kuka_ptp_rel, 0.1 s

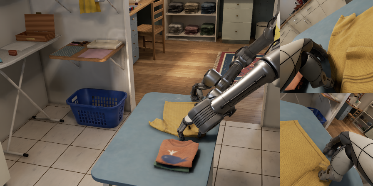R joints 28 43 -70 117 6 -107 129, 507 -240 821, 9 0 -100, 58 -82 6, 55, tips 12 13 133, 25 84 135, 6 83 135, -11 84 131. L joints 49 40 -100 123 10 -97 128, 471 121 816, 1 1 -100, -93 -36 -1, 64, tips 12 -11 134, 24 -91 135, 7 -91 135, -11 -92 131. Torso joints 806. Base. Camera 219 1484 1703, 32 -85 -42, -94 -32 -5

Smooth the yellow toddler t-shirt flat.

R: PTP_REL {A1 -0.02, A2 0.13, A3 0.08, A4 -0.09, A5 0.03, A6 0.21, A7 -0.07}
R: GRIP(52.8)
R: SET_thumb({thumb_x -0.1, thumb_y 0.4, thumb_z 1.0})
L: GRIP(63.7)
